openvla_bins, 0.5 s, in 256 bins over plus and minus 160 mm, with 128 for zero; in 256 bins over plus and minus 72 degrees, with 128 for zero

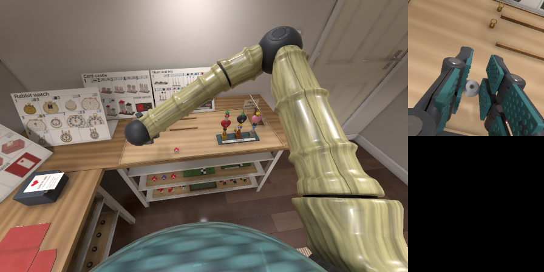R -244 -20 717, -13 -4 99, 99 -10 12, 19. Base. Head -7 45. Camera 651, 0 -71 -71

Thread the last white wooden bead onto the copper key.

230 96 118 128 135 135 31 128 128 128 128 128
